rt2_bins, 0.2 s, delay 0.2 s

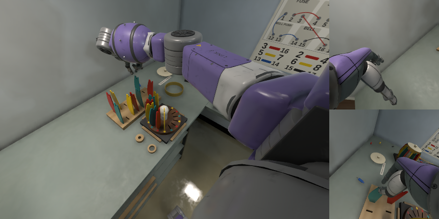R 663 -311 185, 18 1 -98, 7 -100 1, 3, tips 15 34 124, 16 60 125, 6 43 74, -10 41 66. L 448 270 412, 0 0 -100, -100 0 0, 96, tips 15 12 123, 21 -106 124, 4 -106 125, -13 -107 122. Base. Head -41 49. Camera 113 -51 558, 49 -42 -76, -65 -76 0

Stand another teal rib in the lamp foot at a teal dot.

0 128 128 120 128 128 128 255 128 131 128 128 125 128 128 128 128 128 128 128 128 128 128 128 128 128 0 128 128 128 128 128 128 128 128 128 128 128 128 128 128 128 128 128
